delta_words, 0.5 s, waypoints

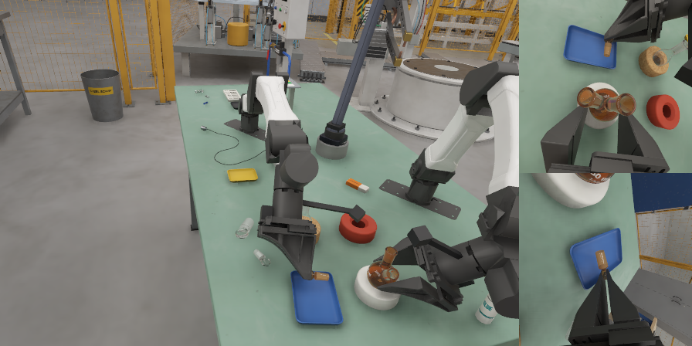R 114 463 414, -5 69 -72, 6 -72 -69, 5. L 246 449 407, -63 74 23, 10 -22 97, 49. Camera 500, 3 53 85, 100 -6 0

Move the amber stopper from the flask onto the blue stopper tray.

R left 1 down 17 near 3 tipaway 1 tipright 1 open 15 L right 0 open 17
